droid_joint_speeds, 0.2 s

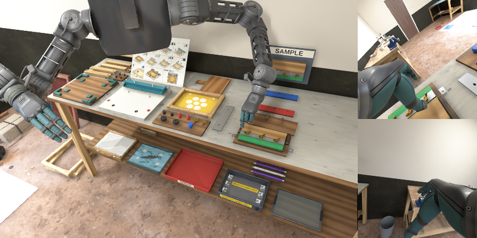R joints 44 36 -16 94 76 -71 1, 630 -201 429, 9 51 -86, 84 43 34, 96, tips 15 -12 123, 21 106 124, 4 106 125, -13 107 122. L joints -57 70 27 109 103 -39 -53, 353 443 113, -3 -5 -100, -75 66 -1, 42, tips 15 -7 124, 15 -86 126, 6 -44 74, -10 -41 66. Torso joints 515. Base. Camera 1230 104 869, -79 3 -62, 11 99 -9

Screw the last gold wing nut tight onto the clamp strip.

[0.01, 0.00, 0.00, 0.00, 0.00, -0.01, 0.01, 0.00, 0.000, 0.000, 0.000, 0.000, 0.000, 0.000, 0.000, 0.000, 0.000, 0.000, 0.000, 0.000, 0.02, -0.83, 0.49, 0.64, -0.97, -0.40, 1.76, 0.57, 0.001, -0.005, 0.000, 0.000, 0.000, 0.000, 0.000, 0.000, 0.000, 0.000, 0.000, 0.000, -0.007, 0.000, 0.000, 0.00]
